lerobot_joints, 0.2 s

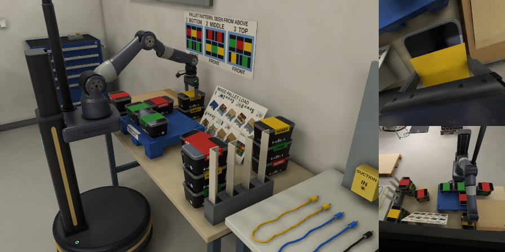R joints -7 66 47 0 68 6, 675 76 157, 0 0 -100, -2 100 0, 109. Torso joints 524. Base. Camera -224 -1558 841, 43 79 -44, 88 -48 -2
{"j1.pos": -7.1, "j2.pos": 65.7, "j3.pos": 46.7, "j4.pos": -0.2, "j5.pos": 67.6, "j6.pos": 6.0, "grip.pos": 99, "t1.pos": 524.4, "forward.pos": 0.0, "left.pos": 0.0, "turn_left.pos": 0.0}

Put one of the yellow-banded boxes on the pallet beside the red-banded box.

{"j1.pos": -6.9, "j2.pos": 64.5, "j3.pos": 46.8, "j4.pos": -0.1, "j5.pos": 68.7, "j6.pos": 5.9, "grip.pos": 84, "t1.pos": 524.5, "forward.pos": 0.1, "left.pos": -0.1, "turn_left.pos": 0.0}
